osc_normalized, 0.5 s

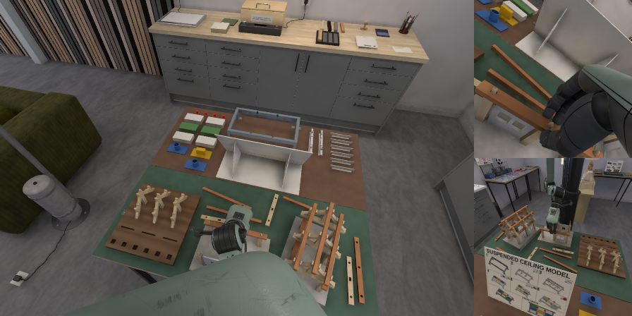R 161 415 119, 1 2 -100, 57 82 3, 17, tips 19 35 149, 30 71 149, 8 72 149, -13 52 67. Base. Head 72 50. Camera 54 74 947, 20 61 -76, 95 -31 0

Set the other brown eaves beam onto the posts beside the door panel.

[0.000, 0.000, 0.005, 0.000, 0.000, 0.000, 0.48, 0.005, -0.020, -0.001, 0.006, 0.053, -0.002, 0.002, 0.048, -0.003, 0.000, -0.021, 0.066, 0.000, 0.000, 0.000, 0.000, 0.000]
